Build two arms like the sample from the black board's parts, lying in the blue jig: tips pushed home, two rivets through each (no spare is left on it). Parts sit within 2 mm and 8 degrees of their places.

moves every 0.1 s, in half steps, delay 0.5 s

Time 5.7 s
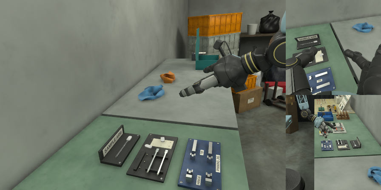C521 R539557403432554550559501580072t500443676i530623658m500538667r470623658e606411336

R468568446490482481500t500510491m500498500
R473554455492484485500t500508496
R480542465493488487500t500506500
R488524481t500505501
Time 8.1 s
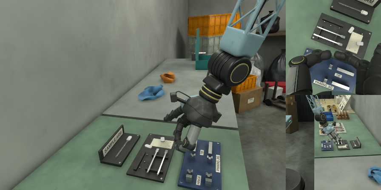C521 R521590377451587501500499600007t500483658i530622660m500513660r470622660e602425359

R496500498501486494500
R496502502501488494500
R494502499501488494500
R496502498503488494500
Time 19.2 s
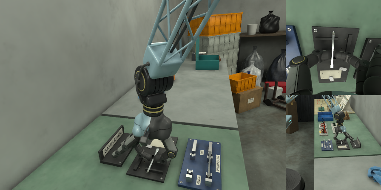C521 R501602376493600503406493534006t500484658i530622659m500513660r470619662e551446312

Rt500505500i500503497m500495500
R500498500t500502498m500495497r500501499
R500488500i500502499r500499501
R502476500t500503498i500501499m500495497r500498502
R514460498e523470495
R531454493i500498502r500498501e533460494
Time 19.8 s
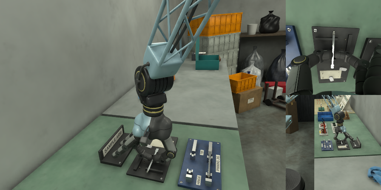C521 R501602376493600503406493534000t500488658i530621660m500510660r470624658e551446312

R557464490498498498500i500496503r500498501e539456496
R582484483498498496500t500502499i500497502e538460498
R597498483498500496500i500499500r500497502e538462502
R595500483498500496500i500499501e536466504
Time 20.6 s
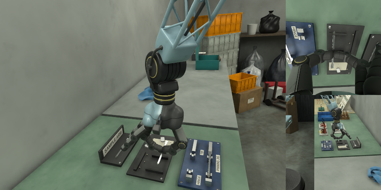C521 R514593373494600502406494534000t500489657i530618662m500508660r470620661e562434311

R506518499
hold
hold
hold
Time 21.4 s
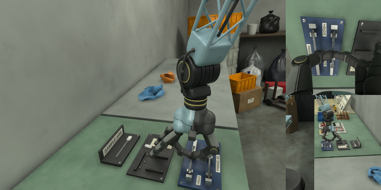C521 R531597370497600501406496534000t500489657i530617663m500508660r470617662e566431314

R500508500
R500506500
hold
hold
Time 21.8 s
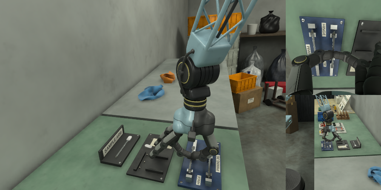C521 R531599370497600501406497535000t500489657i530617663m500508660r470617662e564432314

hold
Rm500497498
Rt500501500m500499500
Rt500499500m500501500
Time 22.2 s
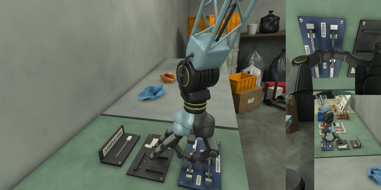C521 R531600370497600501406497535000t500489657i530617663m500508659r470617662e564433315

hold
Rt500499500m500501500
Rt500497500i500502498m500503500r500502499
Rt500493500i500505496m500507500r500504497
Rt500494500i500506495r500505496
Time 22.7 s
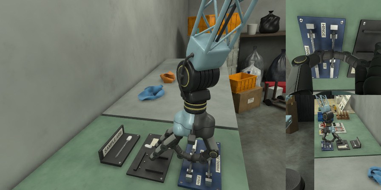C521 R531600370497600501406497535000t500489658i530617663m500508660r470617662e564433315

Ri500505496r500504496
Ri500502498r500503497
Ri500502498r500502498
Ri500502498
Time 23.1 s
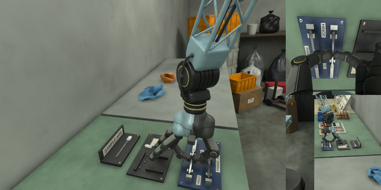C521 R531600370497600501406497534004t500485658i530619662m500512660r470620661e564433315

Ri500503497
Rr500501500
hold
R500498500i500504496
R500488500
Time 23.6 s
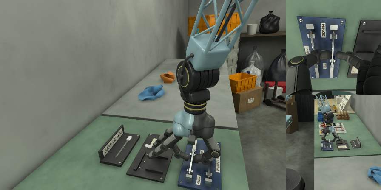C521 R531600370497600501406497535012t500482658i530622659m500516660r470624657e564433315

R498476502t500498500m500502500
R492466517500496500500
R481466540500490502500e513492514
R468478567500486502500e504506539
R460492584502482504500
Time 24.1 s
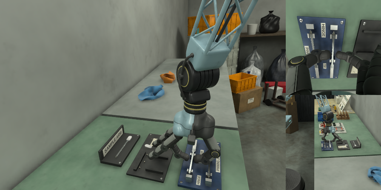C521 R531600370497600501406497535012t500481658i530622659m500516660r470625657e564433315

R455500592502480504500
R453500593501478506500
R453500593501478506500e491532565
R456500588501480506500e494530566
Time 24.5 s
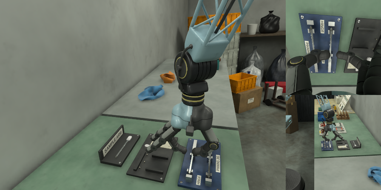C521 R529594373496600501405496532015t500480658i530622659m500518660r470625657e566431314

R465504577502484504500
R471510561502486504500
R482520536
R492524515
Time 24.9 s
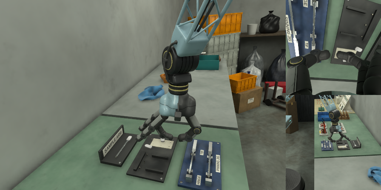C521 R519593393493600501402493516016t500479658i530622659m500518660r470625657e563438329

R500516502
R500506500
hold
hold
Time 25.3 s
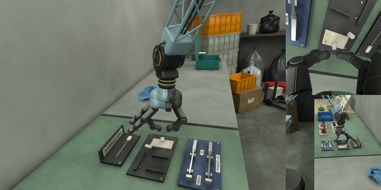C521 R513594407491600500401491505016t500479658i530622659m500518660r470625657e561443337

R499510490500500502500
R500520484
R502524486
R501520494
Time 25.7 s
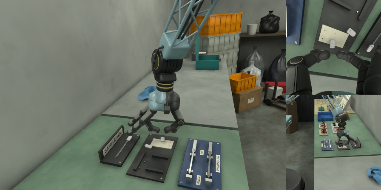C521 R512598409490600501401490504016t500479658i530622659m500518660r470625657e560446339

R500516496
R498510498
R498504498
hold
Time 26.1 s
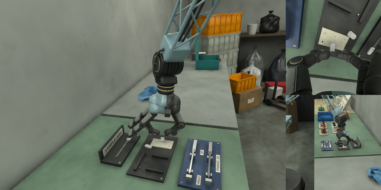C521 R512601407489599500401489504016t500479658i530622659m500518660r470625657e559446339

hold
hold
Rt500504500i500503497m500497500
Rt500506500m500495500
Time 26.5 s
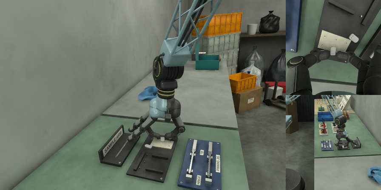C521 R511603406489599500401489504016t500479658i530622659m500518660r470625657e558448340

Rm500495500
Rt500504500i500503497m500495500
Rt500499500m500499499
Rt500505496i500501499m500489493r500498502
Rt500512492i500498501m500479486r500494505
Rt500517489i500495504m500473481r500491508
R500496500i500494505r500492507e507496505
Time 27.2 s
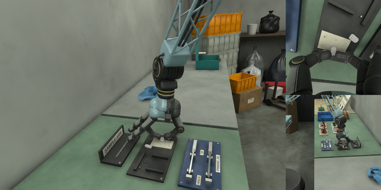C521 R511603406489599500401489504008t500484658i530621660m500515661r470625657e559448340

R500488500t500518488i500495504m500472481r500492506e510490503
R502476500500506500500i500496503m500473482r500492506e507486491
R502464500498516500500
R504460498496530500500
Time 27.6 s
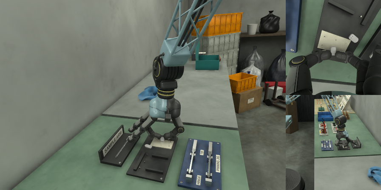C521 R511603406489599500401489504008t500483658i530617664m500514660r470621660e559448340

R508462497492544499500
R513468493490554501500
R515476492486556502500i500498501r500499500e509486491
R519484492483556506500e516484504
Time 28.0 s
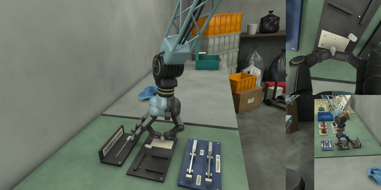C521 R512600406489599501401489507007t500483659i530610669m500513660r470609670e560445338

R521490492483556508500e519484510
R523494489483554510500t500519486i500497501r500495503
R526496487483554512500i500496502r500493504
R529498489484554516500i500495503m500473483
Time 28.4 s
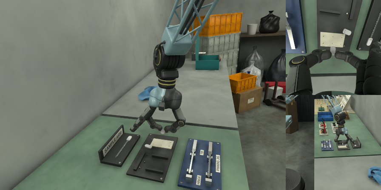C521 R513593405489599499408490539007t500483659i530609669m500513660r470609670e561442333

R528500485486554519500i500494503
R530500485488554521500r500497501e549466526
R530500483490554521500e553466526
R530500485492552519500i500497501r500497501
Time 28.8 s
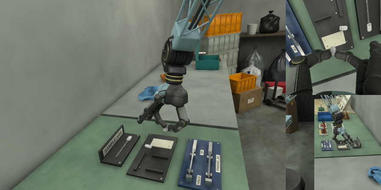C521 R517591403481598493431492572007t500483659i530605671m500513660r470605672e565439335

R528500483494550519500i500497501r500496502
R526502483496548518500e548474520
R526500485498542516500e541478515
R524500485498538514500e528484503
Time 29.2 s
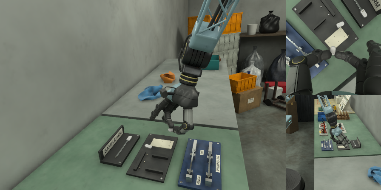C521 R523591400466594494465493593007t500483659i530599675m500513660r470599674e574432340

R520500484499538512500e508488487
R522502486499540510500e488492468
R522500486501540508500
R522500484501544506500
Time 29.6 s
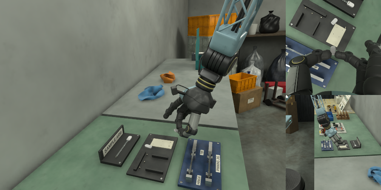C521 R527591397455589504496494600007t500483659i530596676m500513660r470596676e581428342

R524500483502550504500
R526500481500554502500
R527500479498556500500
R524498481496558496500
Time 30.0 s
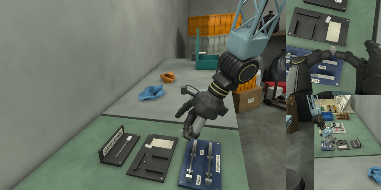C521 R533591394450585518527496596007t500483659i530595676m500513660r470595677e582425338

R524500483493558491500e473500416
R520500484487558490500e481500433
R520500486483556490500e493498457
R519500490479556490500
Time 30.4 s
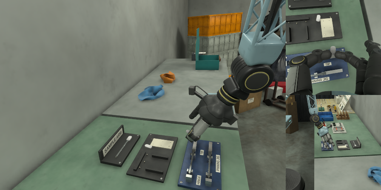C521 R538591391457583534559497581007t500483659i530595676m500513660r470595677e576425325

R515502490475554491500
R515506492473552493500
R515508496470550495500
R512508497468550496500
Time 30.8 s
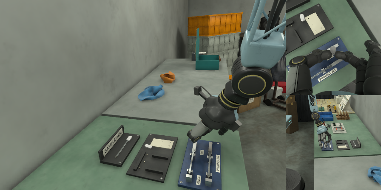C521 R544591388477588542586498551007t500483659i530595676m500513660r470595677e574424312

R512510499466550500500
R510512501468548502500
R508514501471542505500
R504514502477536505500
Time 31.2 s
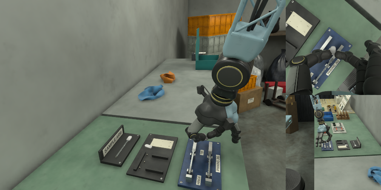C521 R548592385496595531599499517007t500483659i530595676m500513660r470595677e576423317

R502510502485526506500
R502506504491516505500
R500502500496508502500
Rt500517487i500498501m500477486r500498500
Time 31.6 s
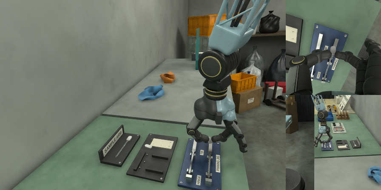C521 R550594384503599510598499482007t500483659i530595676m500513661r470595677e580424331

Rt500514490i500494502m500482490r500496501
Rt500511492m500488494r500496502
R500504500t500510493i500498501r500499501
R500512496i500502500r500501500
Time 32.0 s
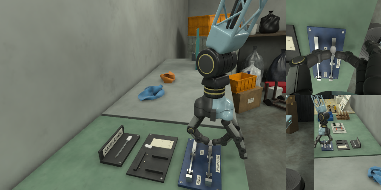C521 R551596384500600500594500466007t500483659i530595676m500513661r470595677e582425337

R501518492498498500500
R499516492t500508495i500502499m500486491r500502499
R499512494
R497506492
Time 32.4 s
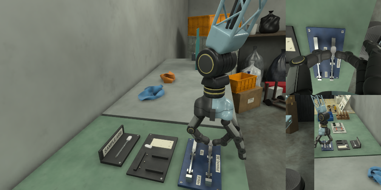C521 R551596384501600500594500465007t500484658i530590678m500514662r470591678e581425337

R497502490
R495502487t500507497m500484490r500501499
R494502485t500508496i500501500m500481488
R494502485t500510495m500478485
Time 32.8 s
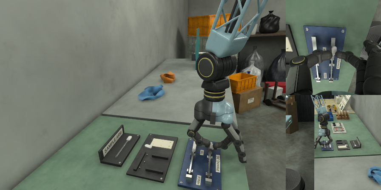C521 R550599383501600499594499466007t500485656i530593677m500515663r470593677e580427339

R494502485t500511494m500476483
R494502483t500513493m500473480
R494502483t500514492m500471478
R493502487t500515492m500469476
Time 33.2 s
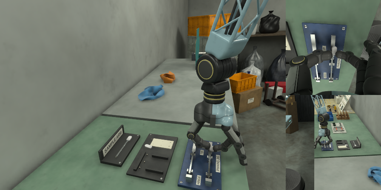C521 R550600381501600499594499466007t500485656i530594677m500515663r470594677e579427338

R495502489
R497500492t500513494m500468475e500500498
R497500492t500510498m500469475e502498498
Rt500505504m500473478
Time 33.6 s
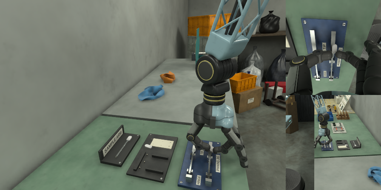C521 R549600378501600499594499466007t500486656i530595677m500515663r470594676e579427336

Rt500505504
hold
Rt500505504m500472477
Rm500471477
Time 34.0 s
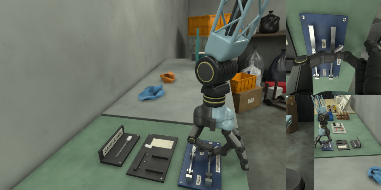C521 R548600376501600499594499466000t500497646i530595677m500510662r470594676e579427335

R500498500
R500486500t500504504i500496501m500472478r500497502
R500472500500498500500t500502503i500495502m500475480r500493503
R504466500500482500500t500496506i500505498m500483486r500503499
